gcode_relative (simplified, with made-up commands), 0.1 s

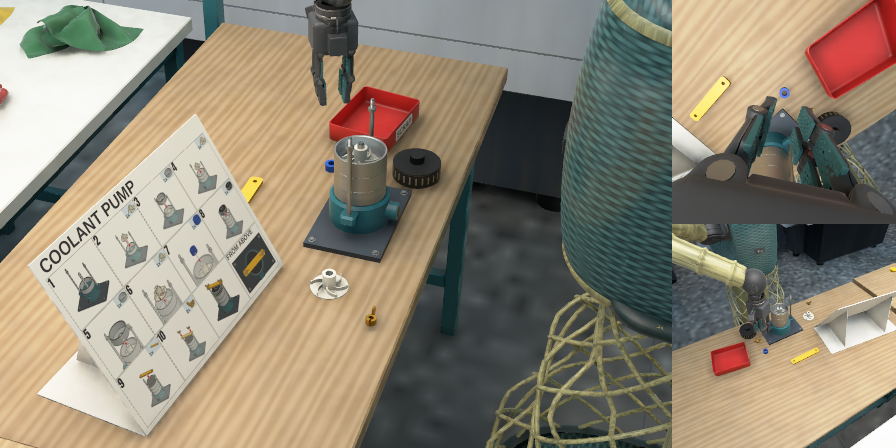R 640 -199 180, 1 0 -100, -86 -50 0, 31. Camera 122 1357 1131, 25 -75 -61, -95 -31 0

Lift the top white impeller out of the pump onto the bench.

G91 G1 X-5.9 Y8.1 Z19.1
